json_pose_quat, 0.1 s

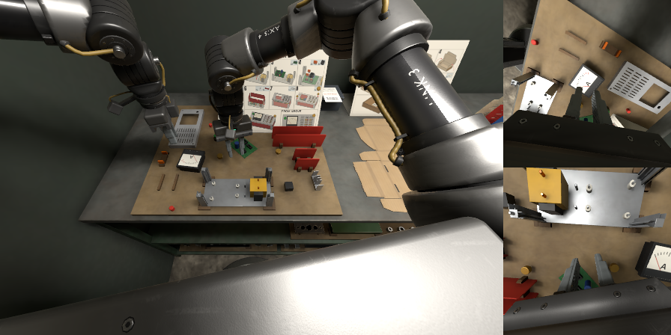R 506 -34 92, -14 -1 -99, -10 100 0, 29. L 540 151 166, 0 0 -100, 100 7 0, 19. Base. Head -11 55. Camera 121 -14 544, 56 -11 -82, -19 -98 0
{"right": {"position": [0.506, -0.034, 0.092], "rotation": [0.072, 0.048, -0.996, 0.002], "gripper": 0.029}, "left": {"position": [0.540, 0.151, 0.166], "rotation": [0.001, -0.683, -0.730, 0.000], "gripper": 0.019}, "base": [0.000, 0.000, 0.000], "head": [-0.192, 0.960]}

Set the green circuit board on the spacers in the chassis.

{"right": {"position": [0.560, -0.042, 0.090], "rotation": [0.026, 0.109, -0.994, 0.004]}, "left": {"gripper": 0.020}}
